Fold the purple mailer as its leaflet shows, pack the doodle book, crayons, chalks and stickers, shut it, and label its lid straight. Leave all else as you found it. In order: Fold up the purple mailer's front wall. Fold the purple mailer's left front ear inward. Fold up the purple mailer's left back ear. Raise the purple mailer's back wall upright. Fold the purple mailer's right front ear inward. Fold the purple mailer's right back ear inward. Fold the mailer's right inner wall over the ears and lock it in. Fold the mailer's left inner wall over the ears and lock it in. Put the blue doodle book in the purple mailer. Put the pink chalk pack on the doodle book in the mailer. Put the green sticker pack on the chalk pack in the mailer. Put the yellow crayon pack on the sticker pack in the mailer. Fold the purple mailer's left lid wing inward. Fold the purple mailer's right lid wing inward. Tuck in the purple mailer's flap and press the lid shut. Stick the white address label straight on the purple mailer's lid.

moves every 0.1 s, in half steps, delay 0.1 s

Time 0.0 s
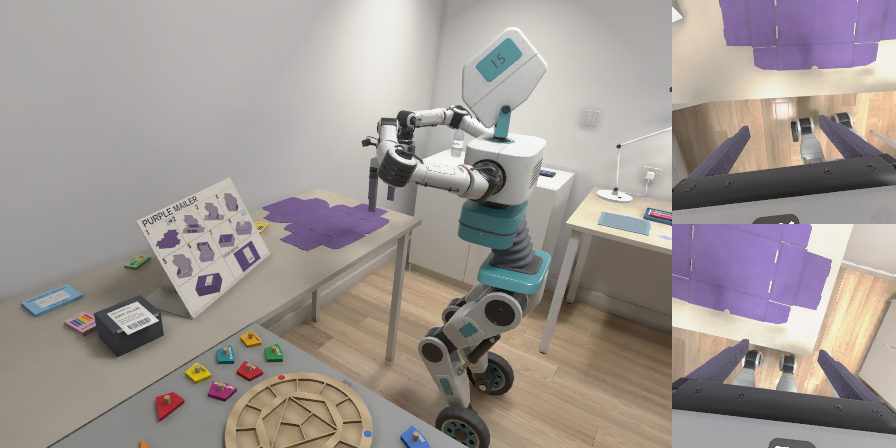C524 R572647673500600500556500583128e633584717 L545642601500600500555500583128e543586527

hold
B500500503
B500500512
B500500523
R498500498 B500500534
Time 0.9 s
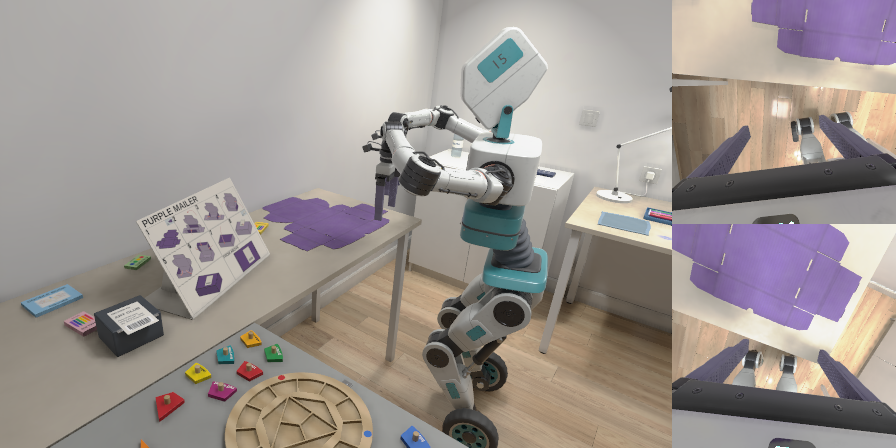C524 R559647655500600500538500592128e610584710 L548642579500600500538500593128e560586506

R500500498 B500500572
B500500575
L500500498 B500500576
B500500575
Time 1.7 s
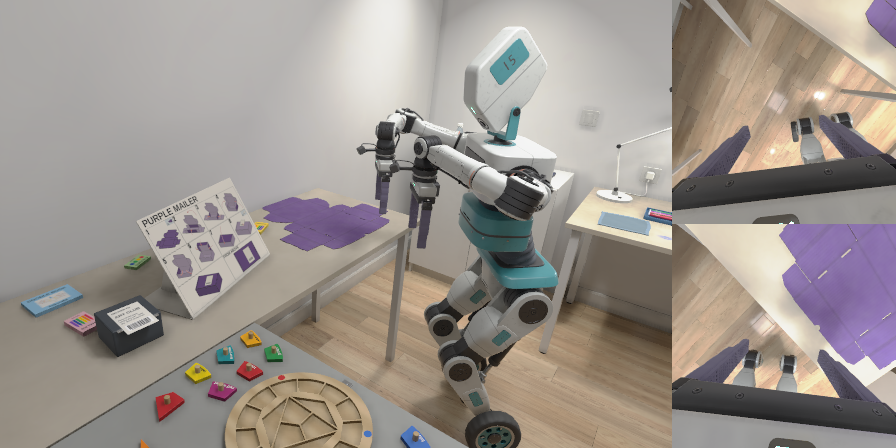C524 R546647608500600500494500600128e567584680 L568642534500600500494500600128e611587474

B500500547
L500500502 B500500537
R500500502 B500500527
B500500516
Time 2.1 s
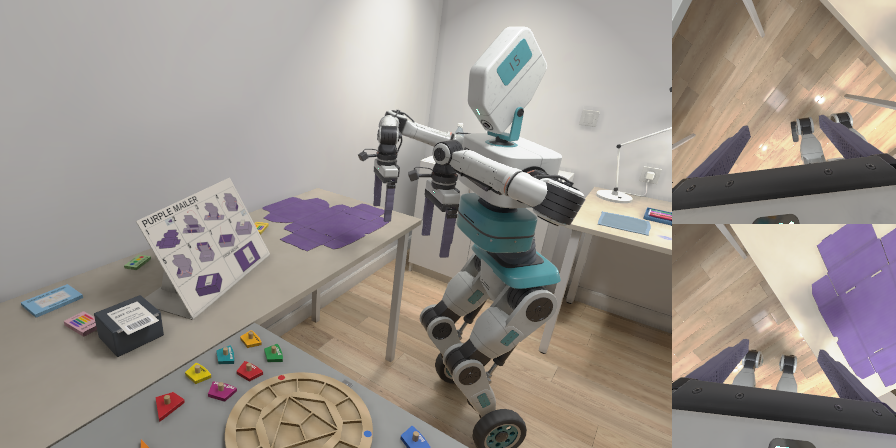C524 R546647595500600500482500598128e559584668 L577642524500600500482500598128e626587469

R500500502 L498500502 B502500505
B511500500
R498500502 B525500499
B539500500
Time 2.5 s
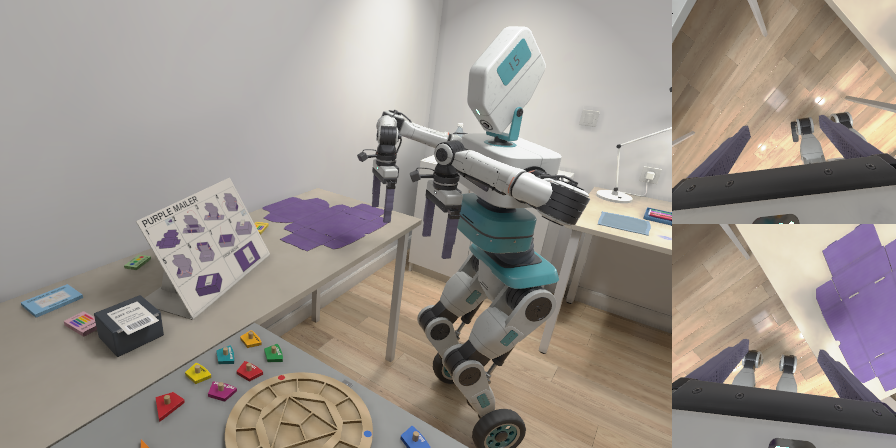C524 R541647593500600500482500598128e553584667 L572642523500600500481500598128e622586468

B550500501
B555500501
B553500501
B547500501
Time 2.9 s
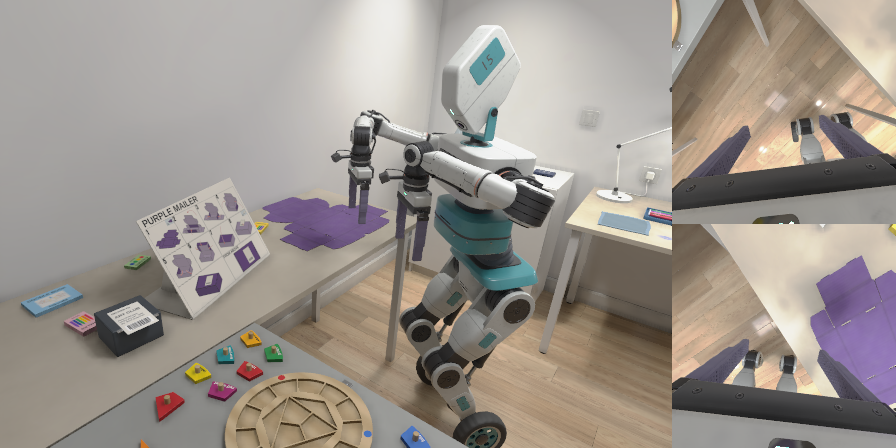C524 R517647588500600500481500598128e530584663 L549642518500600500481500598128e600586464

B537500500
B523500500
B508500499
B500500494
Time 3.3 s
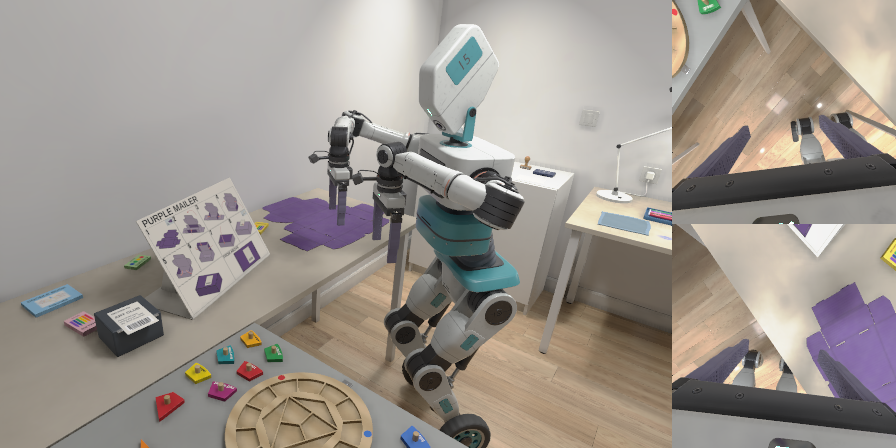C524 R506648586500600500481500598128e519584660 L538642516500600500481500598128e588586462

B498500484
B499500473
R498502502 L498500502 B500500463
R500500502 B501500454
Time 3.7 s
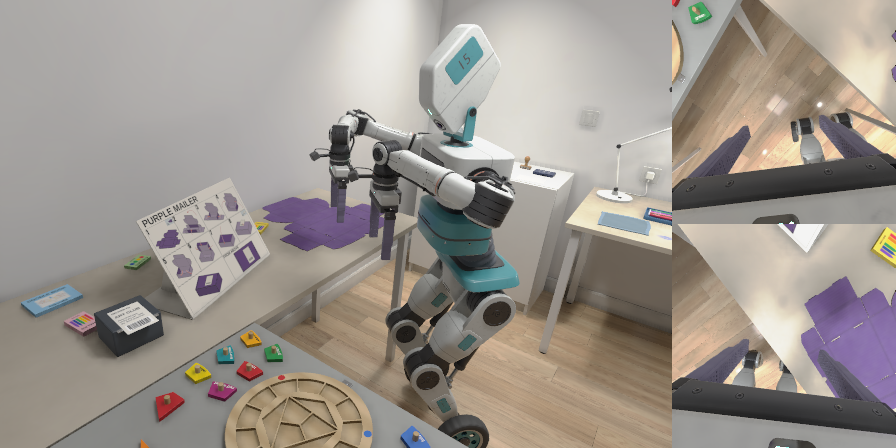C524 R507647595500600500489500599128e525584668 L533642522500600500489500599128e579586464

L500500502 B501500446
B500500439
B500500433
R502500502 B500500429
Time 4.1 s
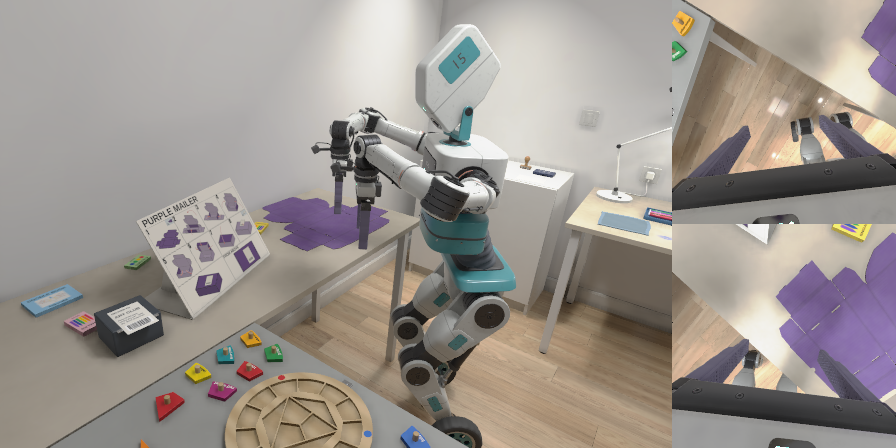C524 R509647616500600500508500600128e540584684 L521642540500600500507500600128e555586474

B500500426
B500500423
B500500423
L500500502 B500500425
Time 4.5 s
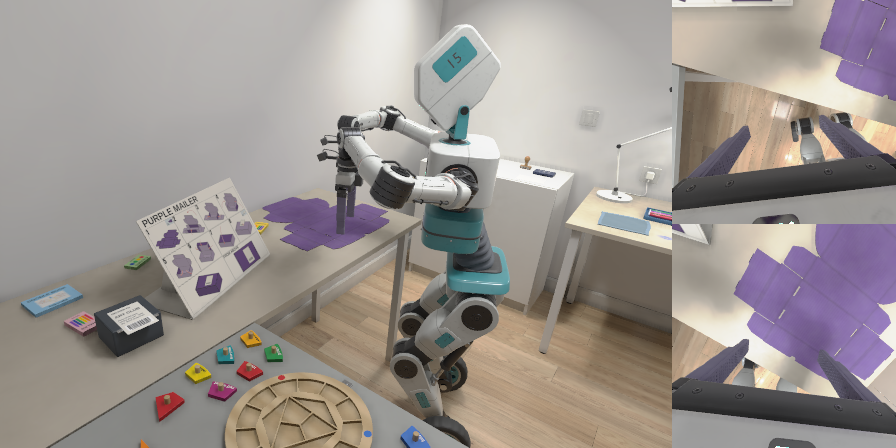C524 R517647641500600500531500595128e564584700 L511642564500600500531500595128e529586492

B500500427
B500500431
B500500437
L500500498 B500500444
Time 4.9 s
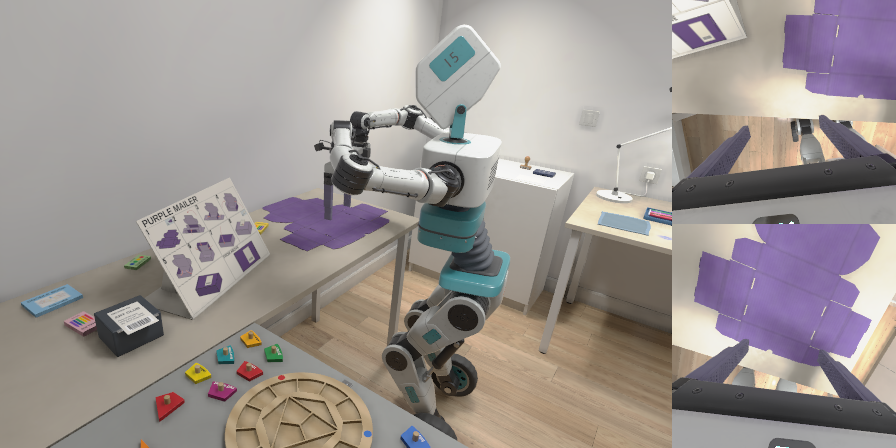C524 R530647661500600500551500586128e588584709 L507642588500600500550500586128e509586513

B500500452
R498500498 B500500460
B500500470
L498500498 B500500480
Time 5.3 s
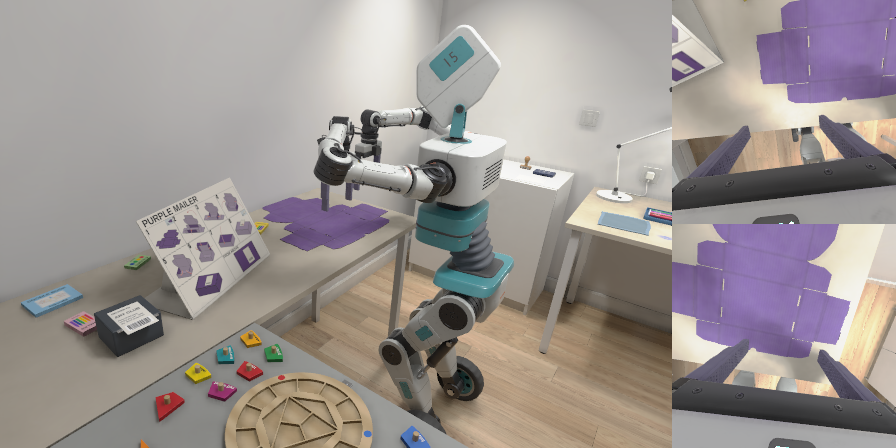C524 R539647671500600500561500579128e602584711 L507642601500600500561500579128e499586528

B500500491
hold
hold
R500502500 L500502500 B500500500
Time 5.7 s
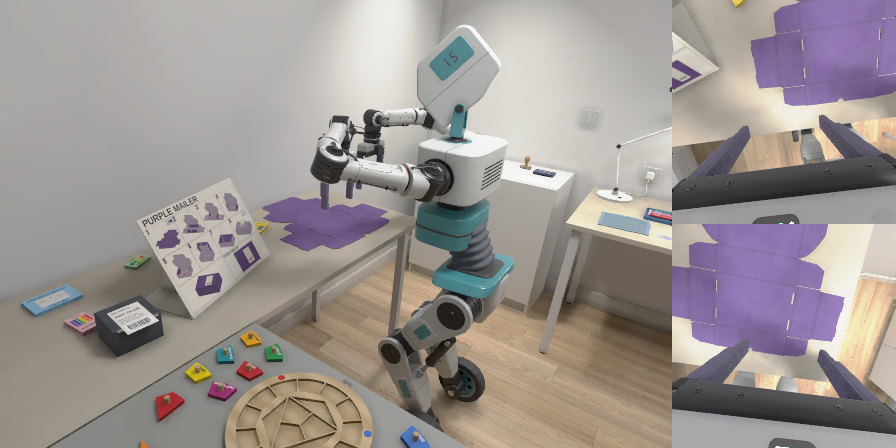C524 R540647672500600500562500578128e604584711 L507642603500600500562500578128e498586529

R500514500e500514500 L500514500e500514500
R500530500e500530500 L500530500e500530500
R500540500e500540500 L500540500e500540500
R500540500e500540500 L500540500e500540502
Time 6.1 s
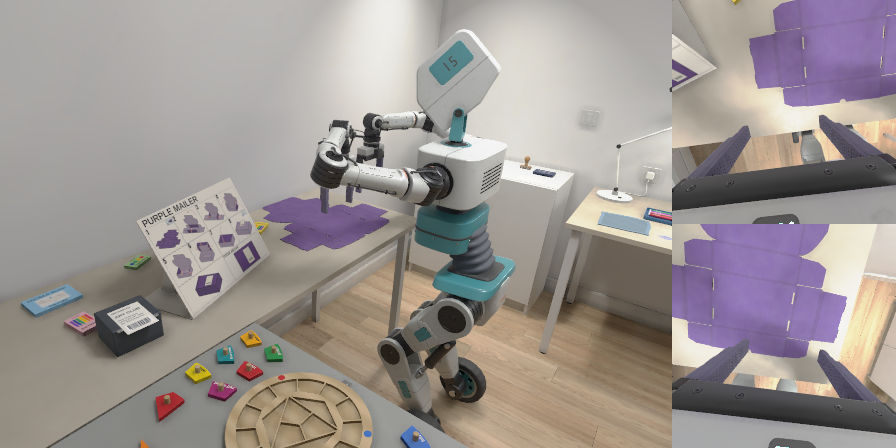C524 R540652673500600500563500578128e604587711 L507647603500600500562500578128e498590529

R500530500e500532500 L500530500e500532502
R500514500e502516500 L500514500e500516500
hold
hold
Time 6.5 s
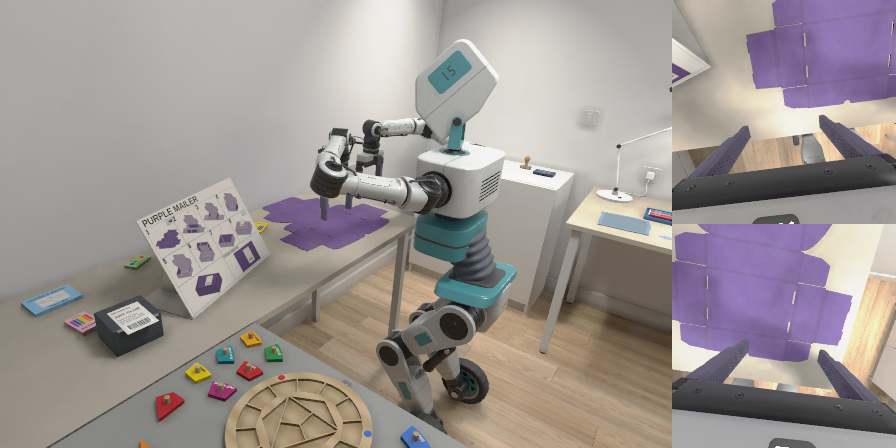C524 R540657673500600500563500578128e604594711 L507652603500600500562500578128e498597529

hold
hold
R472512496490500508460 L513512513500476500460
R441526489482500514460 L529522527500452500460
R421536486480502516460 L539530536500446500460
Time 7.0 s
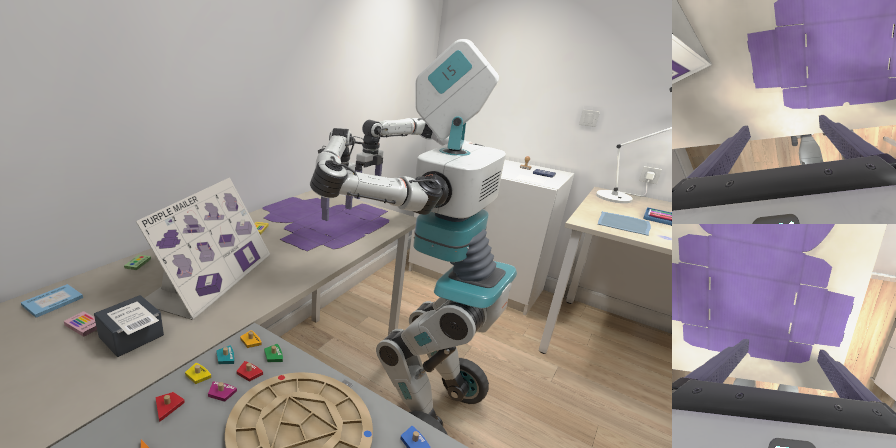C524 R536659672496600495562507578128e603597712 L509654605500600500552500586128e497596532

R412540480480502518500 L546534539500444500500
R408540479479502520460 L549538544500444498460e491488555
R408542481479500520460 L551538546500444498460e495484560
R420550484480500518460 L549536546502444500460
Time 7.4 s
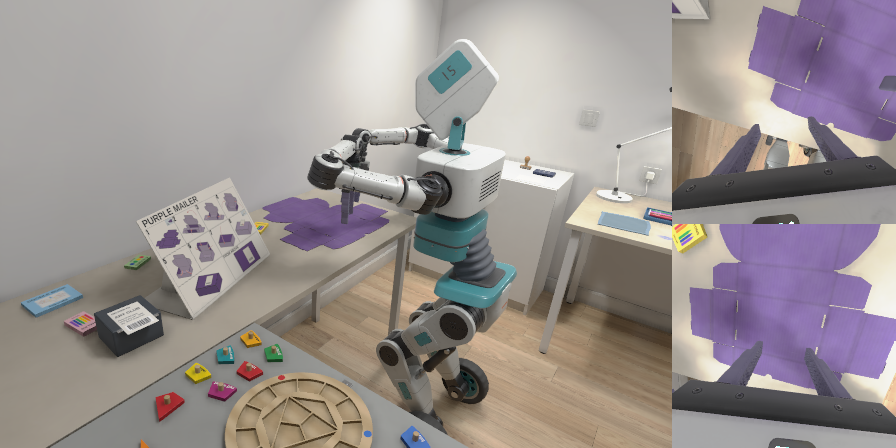C524 R516668668483596479561527575059e596608709 L519662614500600499511501599088e496593545

R438558486480502518460 L549538544502446500460
R463556490479502520471 L551538544502446498460
R482552496480502518500 L549538544502444498460
R494544499487502511500 L544542541500444500460
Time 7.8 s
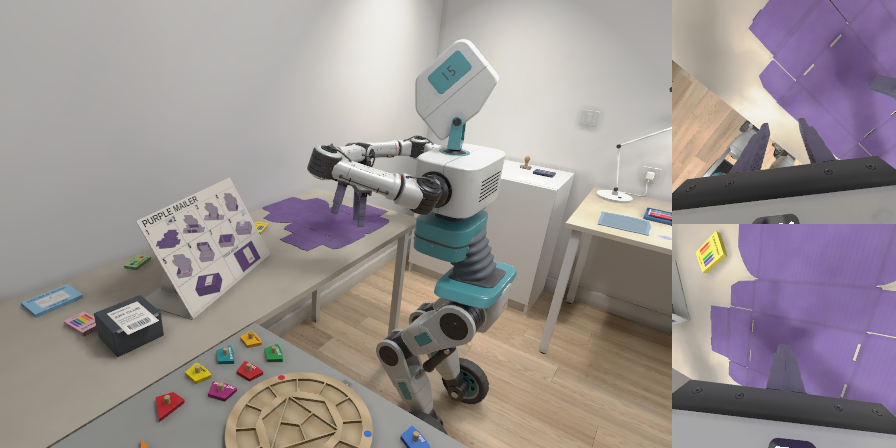C524 R505679665473590466557543569000e596618709 L529669623500600500475500597048e495592557

R498538500 L537544535500444500460
R500532500 L527546525502444498473e506508545
R500528498 L515544516502446498500e504508528
R502524498 L506540510500464500500
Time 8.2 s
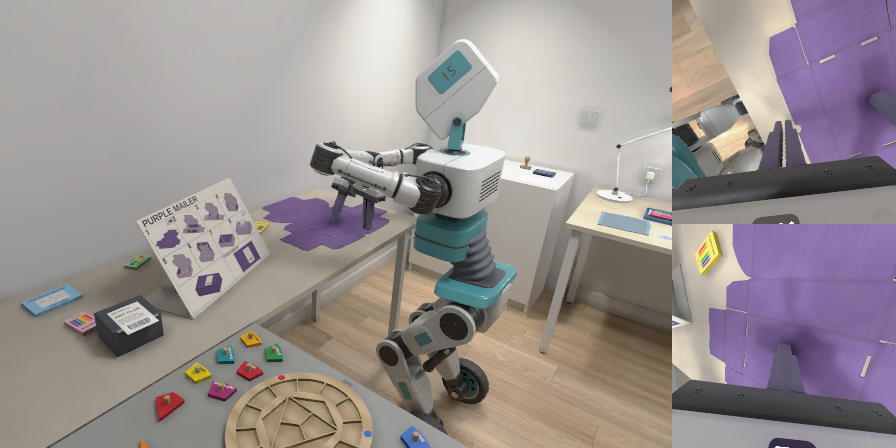C524 R504687665468586461556550566000e599625710 L538679630500600500436500577006e496594571

L501534504500482500500
L498518502
L498506500502498498500
hold
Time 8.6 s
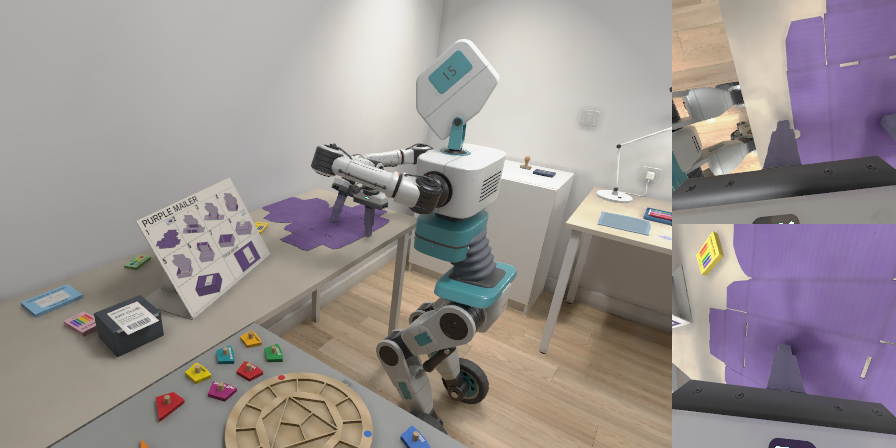C524 R504687665467586461555551566000e599625710 L539686632500600500423500564000e496596573

L498500500500500500500
hold
L500500502
hold
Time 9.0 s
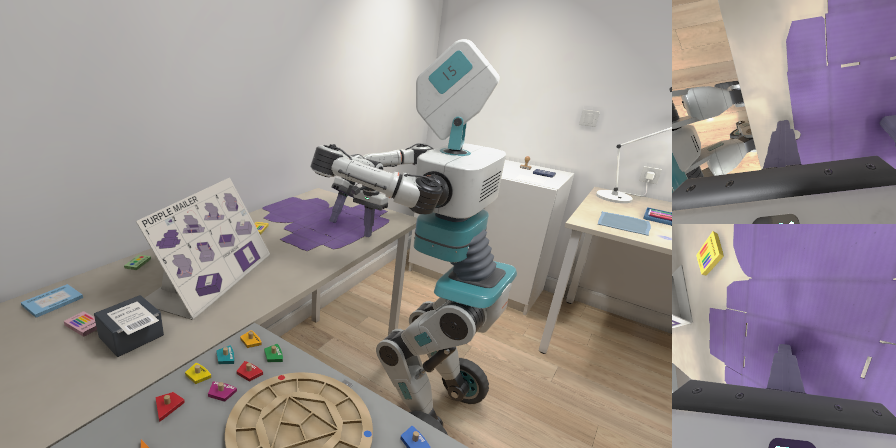C524 R504687665467586461555551566000e599625710 L539686631500600500423500564000e496596573

hold
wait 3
L496502501
hold
L498500502
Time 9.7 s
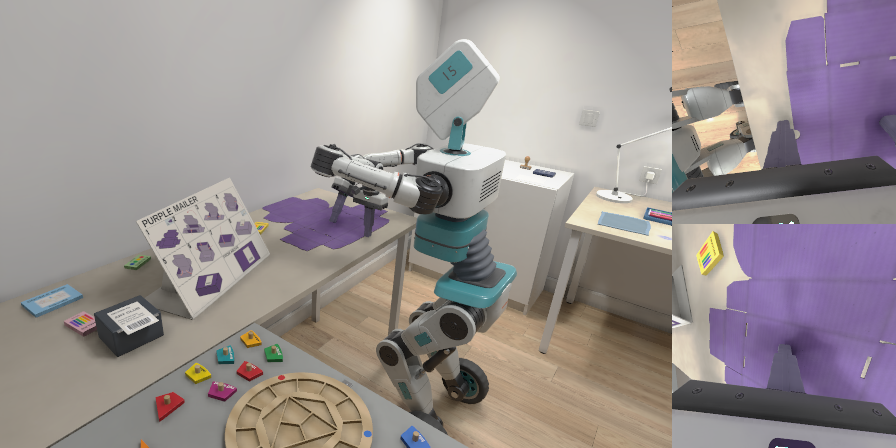C524 R504687665467586461555551566000e599625710 L539686632500600500423500564000e496597573

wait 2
R500524498 L496514501
L493524503
R500526498 L488518509
L482506514
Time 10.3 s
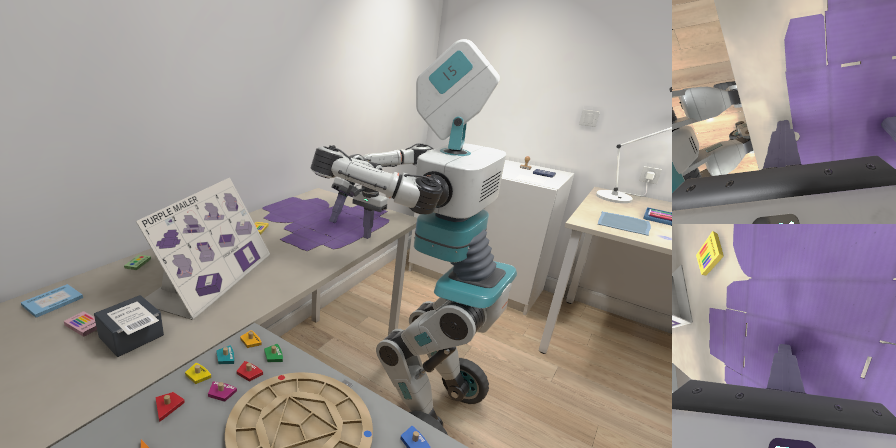C524 R504687665467586461555551566000e599625710 L538688632500600500423500564000e496598574

L485504511
L488504508500502500500
L488500508
L488494508
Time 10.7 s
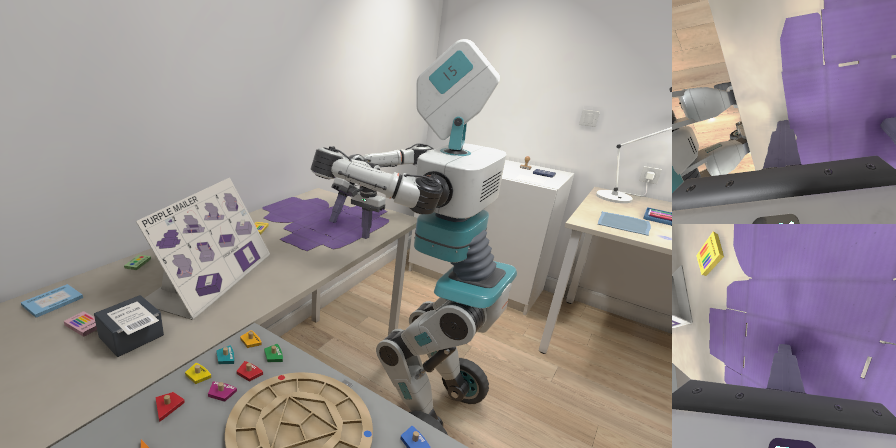C524 R504687665467586461555551566000e599625710 L537688633501600499424502565000e496599574

L490486508
R505526497 L490480508
L487476511
L485470513
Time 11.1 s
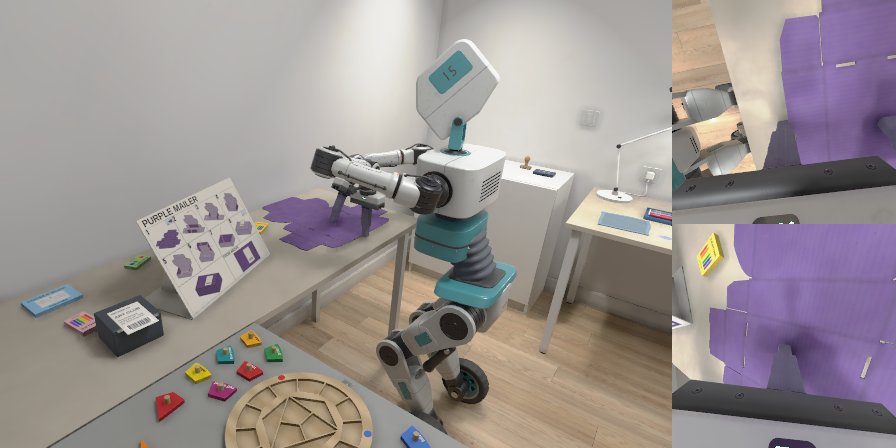C524 R504687665466586461555551566000e599625710 L536686633501600499424502565000e496597573

L482466516
L482470516
L500492502
L520516486
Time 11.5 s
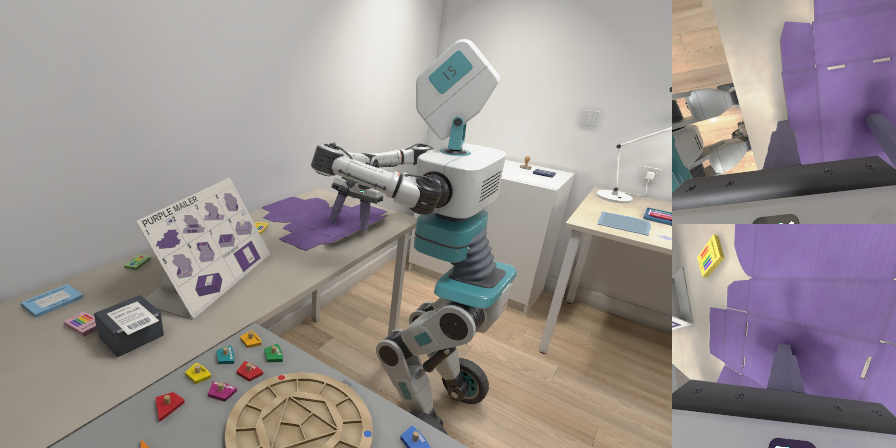C524 R504687665466586462555551566000e599625710 L535680634501600499424502565000e497595573

L520538482e499506504
L508546494
L493532505
L483512513
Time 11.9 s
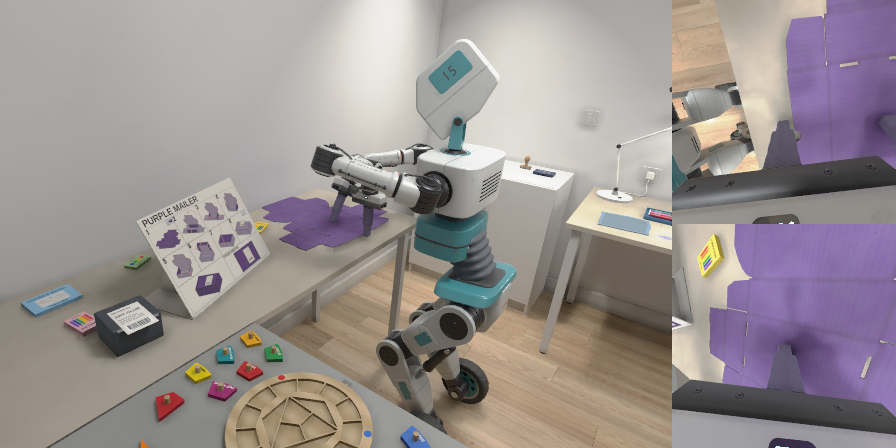C524 R504687665466586462555551566000e599625711 L538687632500600500424500565000e496597574

L485500511
L492496506
L490486508
L488476509
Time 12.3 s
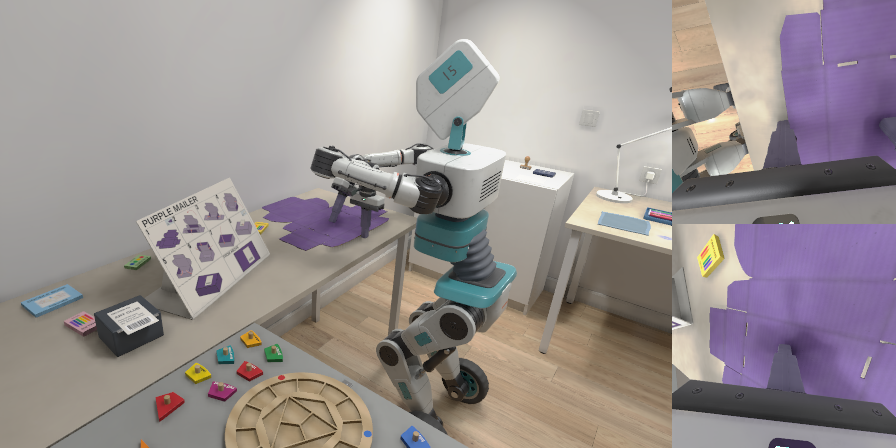C524 R504687665466586462555551566000e599625710 L536688634501600499424501565000e496598574

L482468514
L477462519
L470458526
L467460527
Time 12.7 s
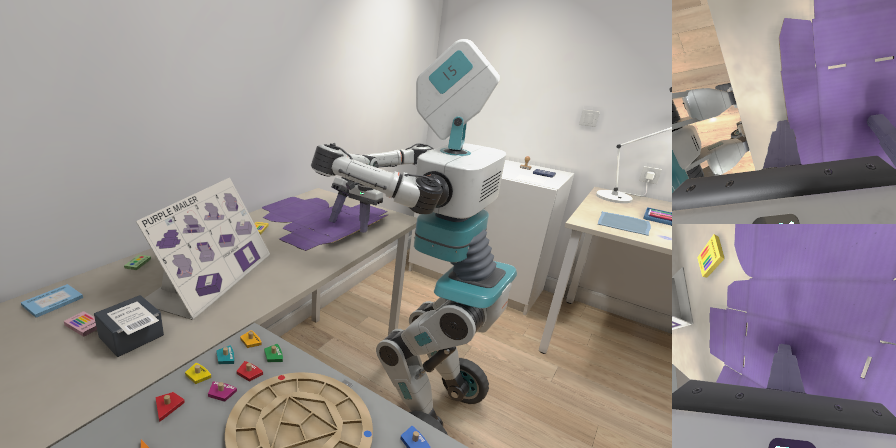C524 R504687665466586462555551566000e599625710 L534680635501600499424502565000e497595573

L475476521
L487494511
hold
L492500506
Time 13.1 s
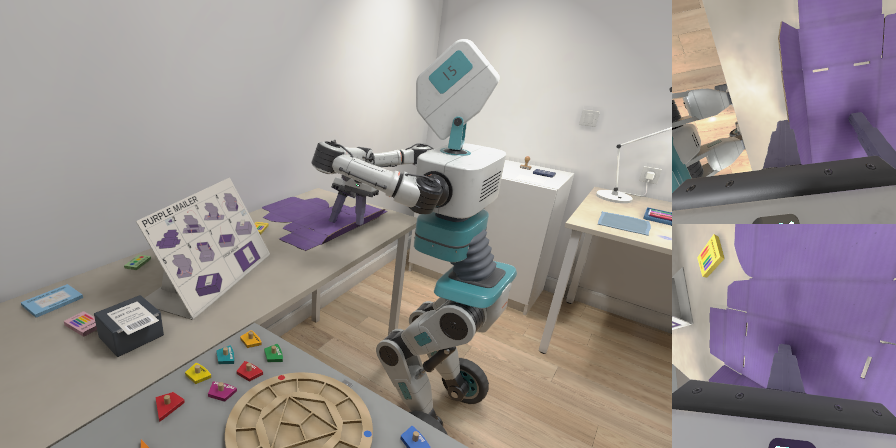C524 R504687665466586462555551566000e599625710 L531676638501600499424501565000e497594573

L487500505502502500500
L460496505502514500500
L427494504502528502500
L406498497502536502500
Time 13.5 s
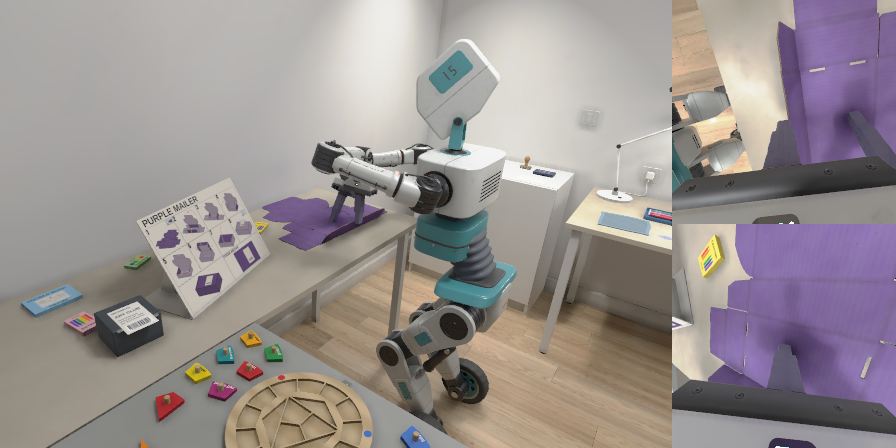C524 R504687665465586462555552566000e599625711 L528675639501600500427501568000e497594572

L406500489500538502500
L423506495500536502500
L439512505500536502500e497508493
L454518512500536502500
